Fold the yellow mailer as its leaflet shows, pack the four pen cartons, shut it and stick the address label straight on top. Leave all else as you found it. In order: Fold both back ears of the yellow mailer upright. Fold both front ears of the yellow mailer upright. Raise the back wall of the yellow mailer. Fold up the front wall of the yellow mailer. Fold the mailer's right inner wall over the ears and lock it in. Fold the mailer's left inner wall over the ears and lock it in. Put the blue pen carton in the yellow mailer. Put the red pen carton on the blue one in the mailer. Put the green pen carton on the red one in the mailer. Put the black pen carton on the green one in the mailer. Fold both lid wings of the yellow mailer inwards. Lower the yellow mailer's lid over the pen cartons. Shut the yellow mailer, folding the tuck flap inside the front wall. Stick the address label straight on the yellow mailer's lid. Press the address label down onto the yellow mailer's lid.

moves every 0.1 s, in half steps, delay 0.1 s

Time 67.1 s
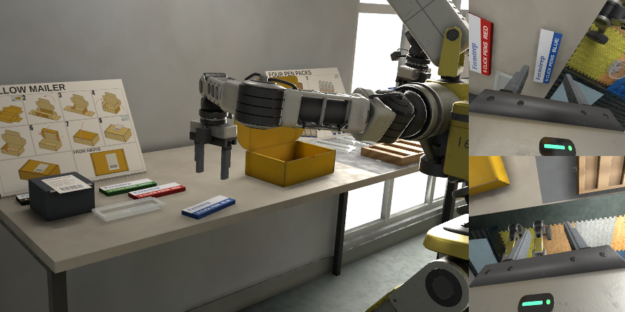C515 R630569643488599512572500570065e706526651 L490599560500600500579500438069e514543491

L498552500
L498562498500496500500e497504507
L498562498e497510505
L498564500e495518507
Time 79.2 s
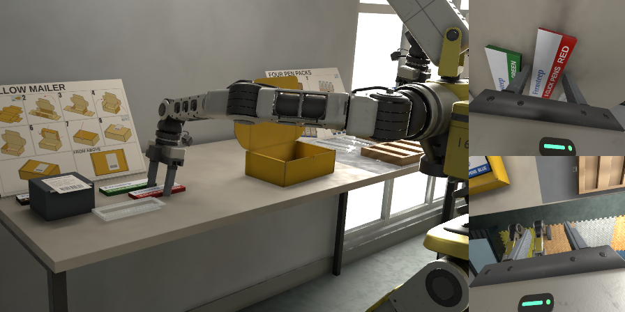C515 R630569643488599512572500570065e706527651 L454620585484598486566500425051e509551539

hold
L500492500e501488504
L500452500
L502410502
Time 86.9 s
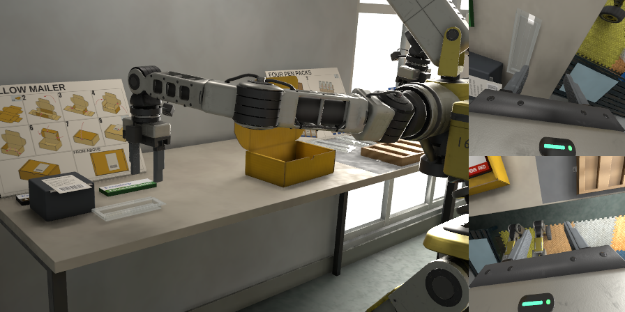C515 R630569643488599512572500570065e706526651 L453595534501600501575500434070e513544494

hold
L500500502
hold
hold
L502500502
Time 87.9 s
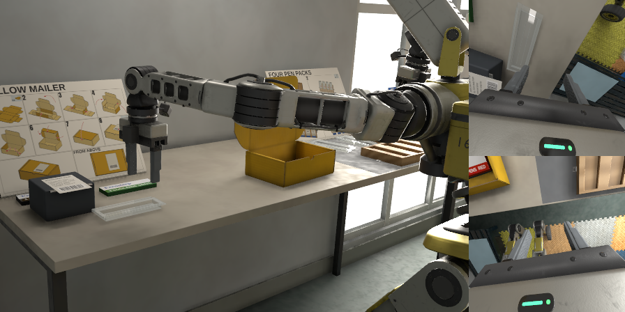C515 R630569643488599512572500569065e706526651 L453594534500600500575500434070e512544495

B531499478
L497502507 B544499468
L499502506 B552499463
B553498463
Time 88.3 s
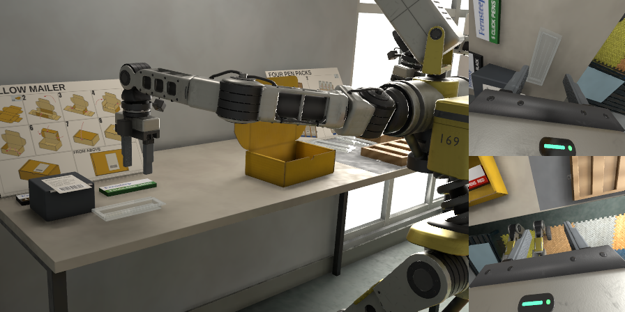C515 R628569655489599513577500564065e704526658 L443594560500600500570500429070e497544520

B547498467
B535499474
B520500485
L501498494
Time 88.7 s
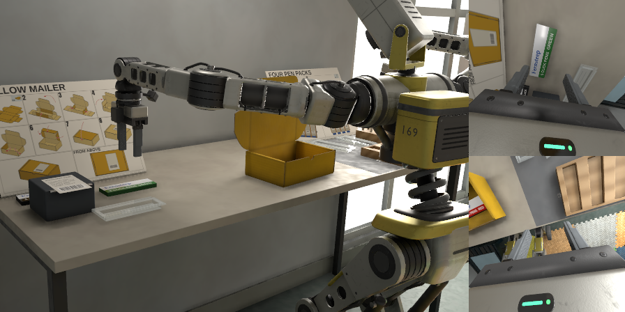C515 R626569670490599514583500556065e703526665 L434595593500600500563500422070e485544544

L501498494
hold
hold
hold
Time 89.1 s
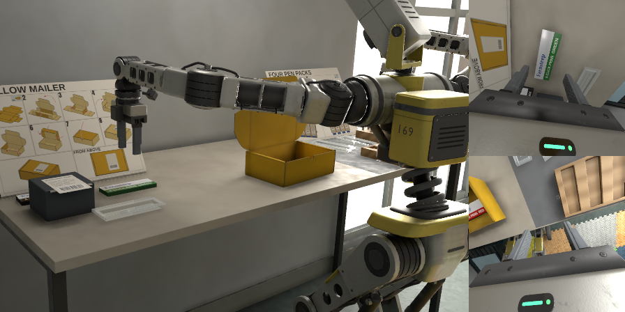C515 R627569670490599514583500556065e703526664 L434595592500600500563500422070e486544543

hold
L500536498
L498570498
L497584496
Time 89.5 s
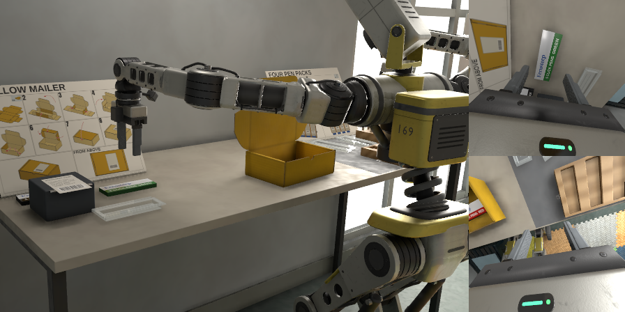C515 R627569670490599514583500556065e703526664 L433600592500600500563500422070e486546543

L497582496
L499578496
L500568498
L500540500
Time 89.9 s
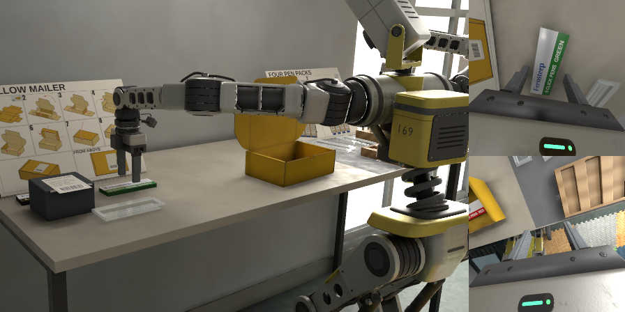C515 R627569670490599514583500556065e703526664 L433618592500600500563500422070e485550544

hold
hold
L498498500500502500471
hold
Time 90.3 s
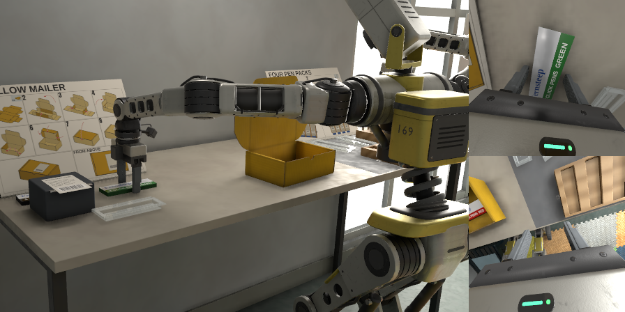C515 R627569670490599514583500556065e703526664 L433621592500600500563500422065e485550544

L500500500500500500500
hold
L500492500
L500456500
L502414502
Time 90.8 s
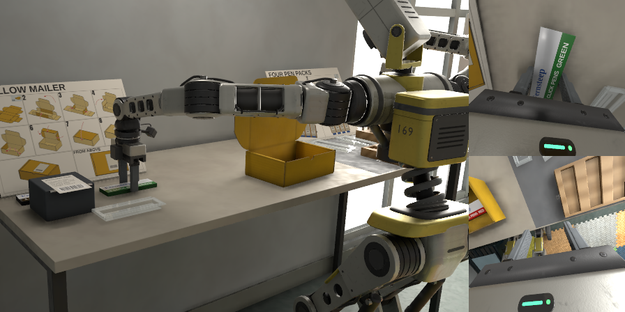C515 R627569670490599514583500556065e703526664 L433619592500600500563500422051e485549543

L504394501
L510398500
L539420502
L571446503500498500500
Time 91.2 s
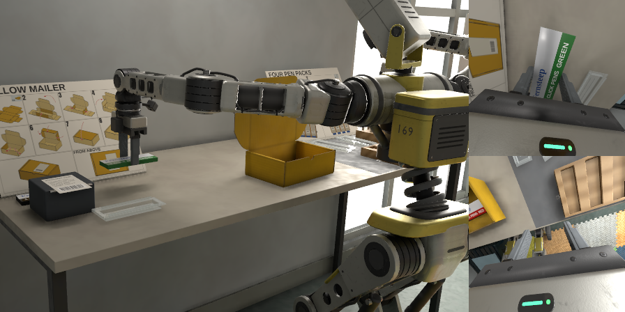C515 R627569670490599514583500556065e703526664 L435597592500600500563500422051e486546539

L592472506
L602492506500498498500
L606502507
L608502507500498498500
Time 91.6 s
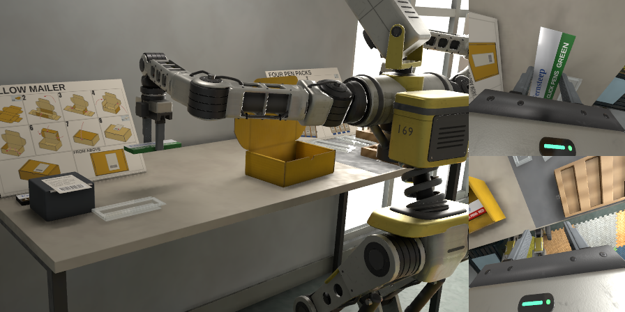C515 R627569670490599514583500556065e703526664 L455592593499600500564501423051e490549529

L608502507
L608504507500498498500
L608504507
L608502507499498496500
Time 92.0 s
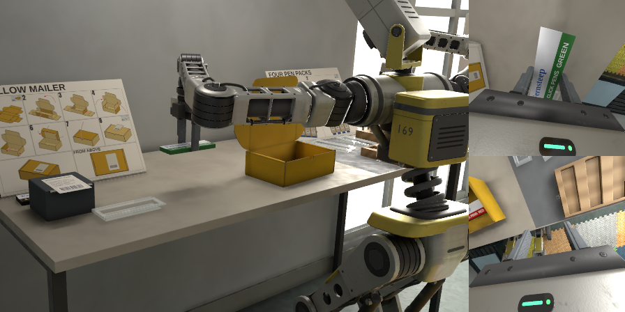C515 R627569670490599514583500556065e703526664 L479592595499600500565501424051e492551525

L608502507
L609502509500498498500
L609502509500498498500
L607502513e487476534
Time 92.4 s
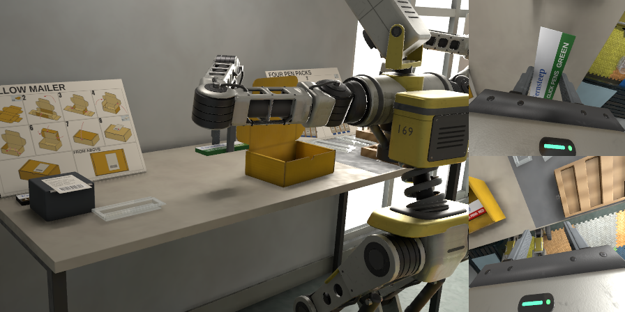C515 R627569670490599514583500556065e703526664 L502592596499600500566501425051e490550527

L602502530501498496500e481456560
L595502548e477444587
L590502558500498498500
L587502563500498498500
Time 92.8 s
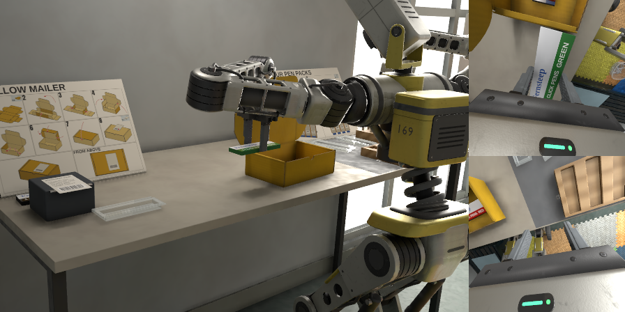C515 R627569670490599514583500556065e703526664 L523592604499600500567501425051e486538545

L582502570
L575502579499498496500
L567504587e528464625
L559504592502498498500e537472616
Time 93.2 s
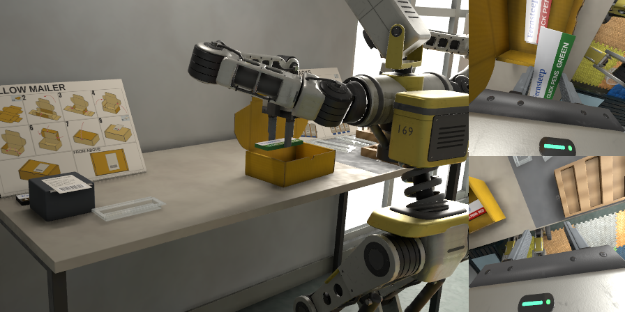C515 R627569670491599514583500556065e703526664 L539592620499600499568500426051e489529573

L552504595502496498500e541484605
L545504590
L530504558
hold
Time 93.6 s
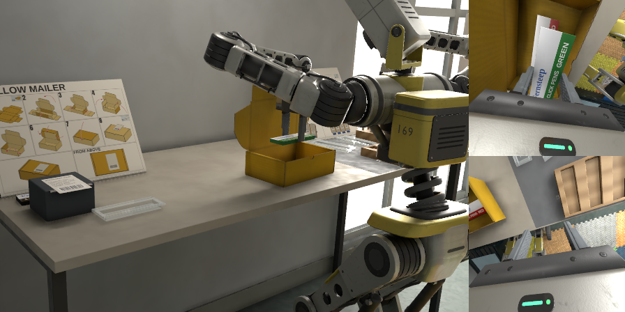C515 R627569670490599514583500556065e703526664 L549593639500600499569500428051e497526592

hold
hold
hold
hold
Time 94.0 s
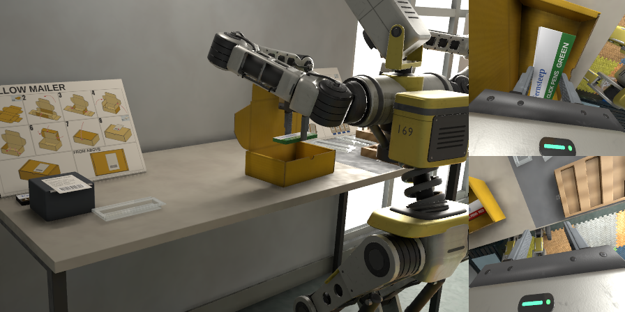C515 R627569670490599514583500556065e703527664 L550593640500600500569500428051e497527592

hold
L502502500
hold
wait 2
L497532505
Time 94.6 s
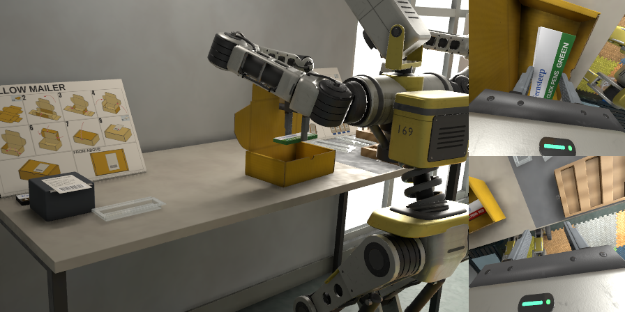C515 R627569670490599514583500556065e703527664 L550593640500600500569500428051e497527592

L491564509500502502500
L492576511
L491572509
L495558507
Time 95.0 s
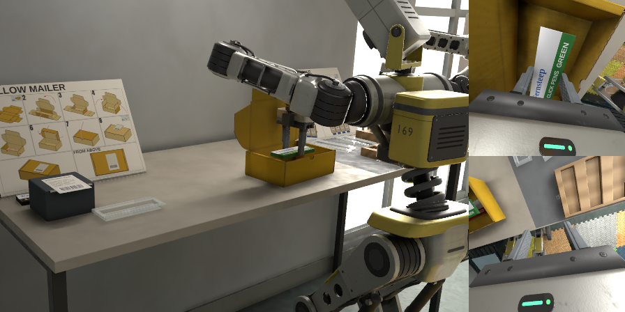C515 R627569670490599514583500556065e703527664 L548608642499600500568500427051e496534596

L498542502500502500515e502514510
L500522500
hold
hold
